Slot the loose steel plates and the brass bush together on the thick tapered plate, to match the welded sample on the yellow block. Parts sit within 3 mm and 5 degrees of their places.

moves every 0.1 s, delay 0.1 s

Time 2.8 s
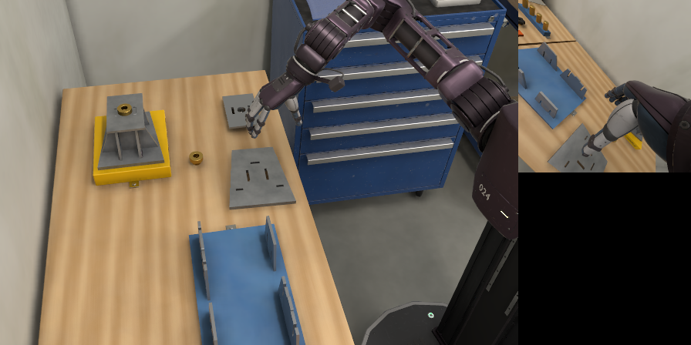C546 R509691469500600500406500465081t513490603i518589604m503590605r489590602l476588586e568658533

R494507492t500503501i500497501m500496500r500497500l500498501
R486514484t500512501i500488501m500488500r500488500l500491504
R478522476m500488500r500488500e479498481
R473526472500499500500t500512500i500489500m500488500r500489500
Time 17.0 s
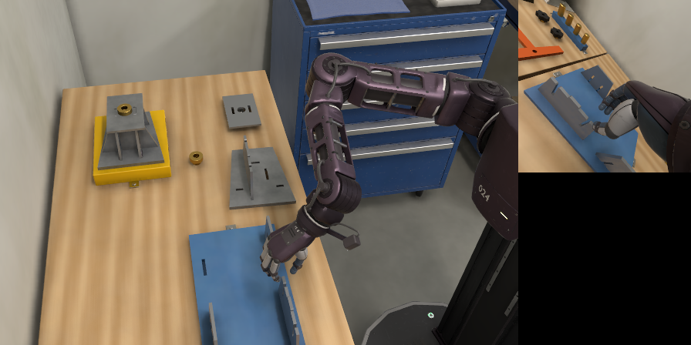C546 R514729401499600500407499462022t513523604i518557605m503557605r490557602l477558592e536670475

R505503481e500500481
hold
hold
R501499500500500500500
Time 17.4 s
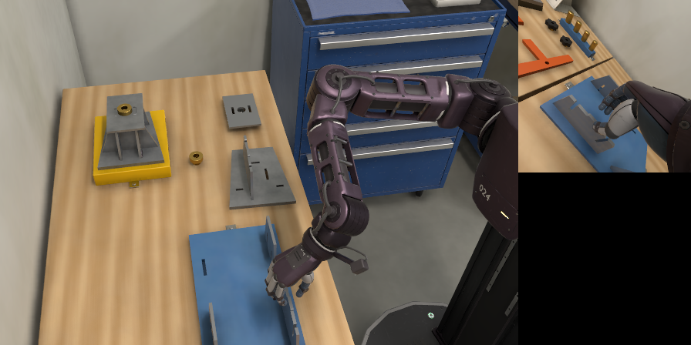C546 R516731395500600500407500462022t513523604i518557605m503557605r490557602l477558592e536670470

hold
hold
R501510500
R502519500t500504501i500494500m500495500r500495500l500495500
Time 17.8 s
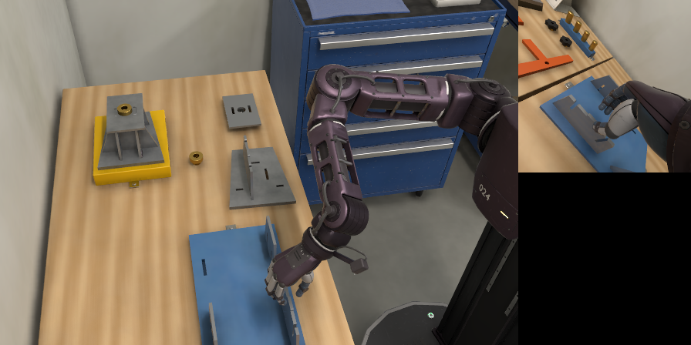C546 R516731395500600500407500462022t513523604i518557605m503557605r490557602l477558592e536670470

R502522500
R501518500500500500500t500505500i500494500m500495500r500495500l500495500
R501513500t500506500i500494500m500495500r500495500l500494500
R501509499t500505500i500494500m500495500r500495500l500494500
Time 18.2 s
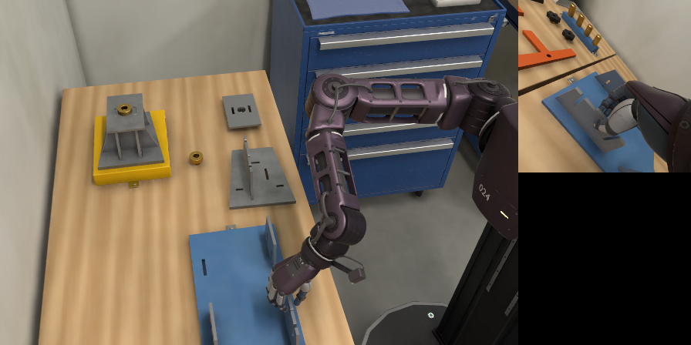C546 R516739395500600500407500462013t513526605i518551606m503552605r490552602l477553592e536675470

Rt500505500i500493500m500495500r500495500l500494500
Rt500501500i500499500m500495500r500494500l500494499
Ri500499499m500495500r500494500
Rt500509497i499492497m500499499r500493500l500495500
